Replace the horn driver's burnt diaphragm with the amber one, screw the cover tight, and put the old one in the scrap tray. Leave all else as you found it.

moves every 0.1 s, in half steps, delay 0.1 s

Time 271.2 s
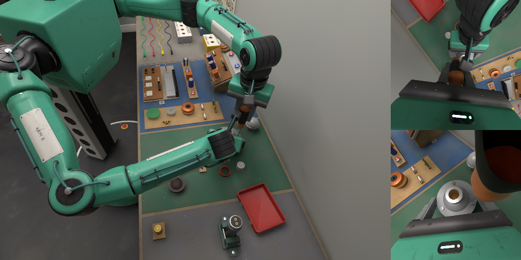C552 R533660371525571566594500465098e433621300 L539623360500600500411500547029e502579446

L496500504500492500500
L496498504500480500500
L498490504500482500500
R500498504500496498512 L498480504
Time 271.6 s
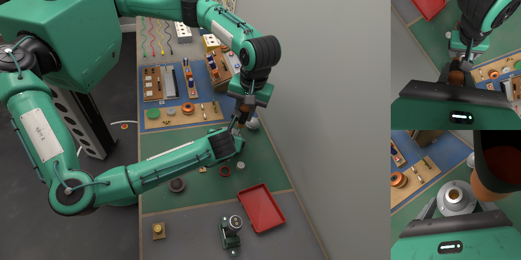C552 R533660371524571566594500465098e433621300 L539623360500600500409500541029e502579446

L496468504
R498496502500498500500 L496460504
R493488492 L496442504
R491476481 L497428510
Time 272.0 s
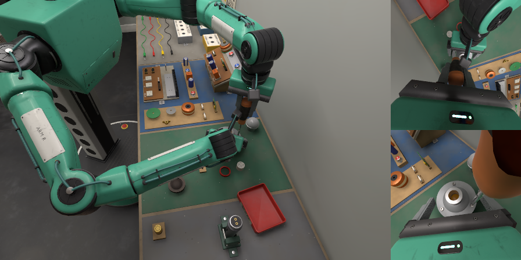C552 R534660371523571567594500467110e433621300 L539618360500600500407500538029e501576445

R488464471 L496432528
R486458467 L500448552500504500500e517472547
R491456479 L501470578500506500500
R493458492498502502500 L501488596500508500500
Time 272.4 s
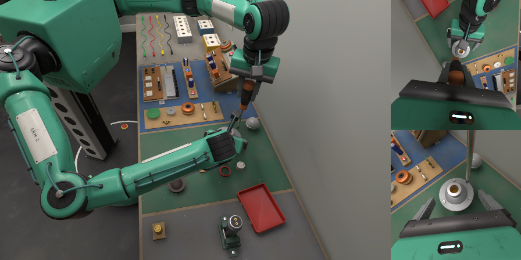C552 R531654365523571567594500467110e430619297 L539605365500600500408500539029e502569450

R481468489492506507500 L497498606500508500500
R464482472487510515464 L497498608500510502500
R438494450476518524500e470456470 L495498609500510502500e527508602
R417500434468528532500e457446463 L495498607502510502500e517502603
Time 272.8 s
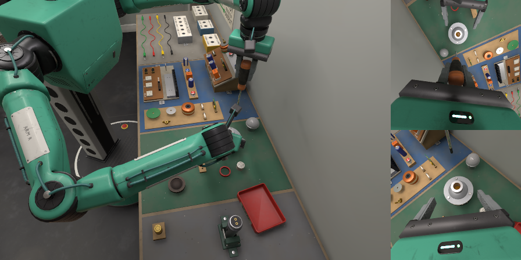C552 R526647360521577560592505461084e426611292 L539603389500600499411500545029e513570479

R407502424462534535500e451448465 L497498598502508500500e506488594
R402506419458534533500e454454469 L498500582500506500500e502486580
R402508417456536531500e454460473 L498508560500504500500e502498554
R404514418456538529500e456468479 L499516538500504502500e502510532
